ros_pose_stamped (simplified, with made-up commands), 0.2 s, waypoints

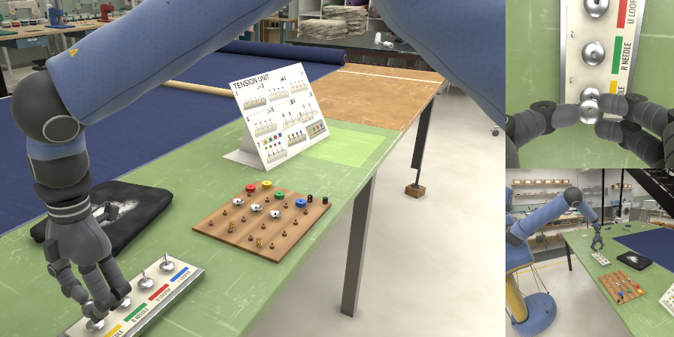R 791 -378 923, 0 0 -100, -98 19 0, 15, tips 0 -21 159, 15 17 160, -15 16 160. Base. Camera 358 16 1422, 31 -85 -43, -94 -35 0
pose: {position: {x: 0.7913, y: -0.3777, z: 0.9229}, orientation: {x: -0.638, y: 0.770, z: 0.003, w: 0.000}}
gripper: {position: 0.0151}
thumb: {thumb_x: 0.0000, thumb_y: -0.0211, thumb_z: 0.1588}
index: {index_x: 0.0152, index_y: 0.0169, index_z: 0.1596}
middle: {middle_x: -0.0152, middle_y: 0.0161, middle_z: 0.1598}
base: {forward: 0.0000, left: 0.0000, turn_left: 0.000}

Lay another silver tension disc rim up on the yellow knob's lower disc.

pose: {position: {x: 0.7907, y: -0.3771, z: 0.9212}, orientation: {x: -0.638, y: 0.770, z: 0.003, w: 0.001}}
gripper: {position: 0.0124}
thumb: {thumb_x: 0.0000, thumb_y: -0.0195, thumb_z: 0.1574}
index: {index_x: 0.0152, index_y: 0.0157, index_z: 0.1590}
middle: {middle_x: -0.0152, middle_y: 0.0141, middle_z: 0.1589}
